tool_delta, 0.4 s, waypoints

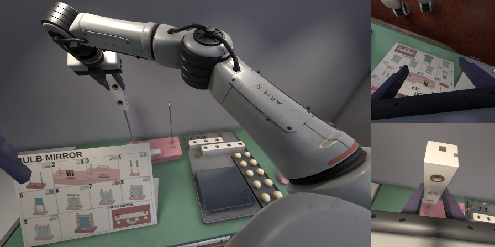R -285 158 520, -13 70 70, 98 -1 19, 44. L -329 187 92, 0 100 0, -80 0 -60, 128. Base. Head -37 33. Camera 567, 0 55 84, 100 0 0

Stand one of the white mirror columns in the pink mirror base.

R393499605500500500490 L500500500 B500500500 E500500
